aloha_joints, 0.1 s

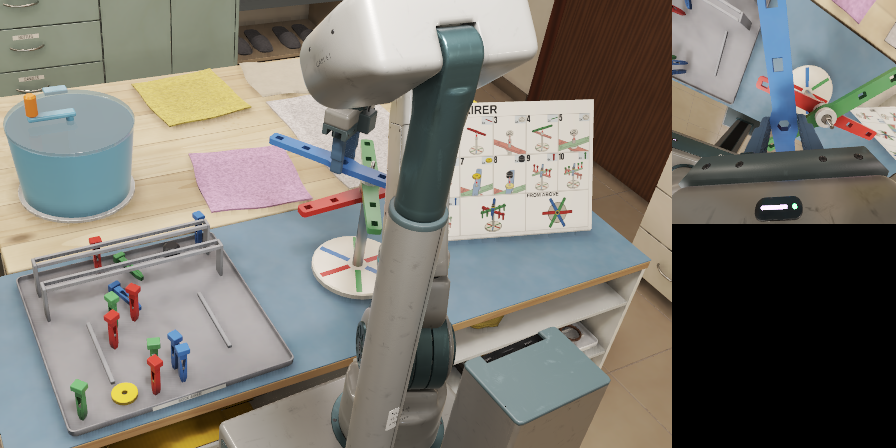R joints 24 18 2 102 0 61 -53, 500 -172 1122, -1 2 -100, 51 -86 -2, 38. Torso joints 588. Base. Camera -497 534 1901, 65 -46 -60, -51 -85 10
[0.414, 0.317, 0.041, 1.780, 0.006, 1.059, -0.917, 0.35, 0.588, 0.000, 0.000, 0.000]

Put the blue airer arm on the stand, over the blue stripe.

[0.522, 0.392, 0.060, 1.673, -0.005, 1.080, -1.002, 0.23, 0.588, 0.000, 0.000, 0.000]
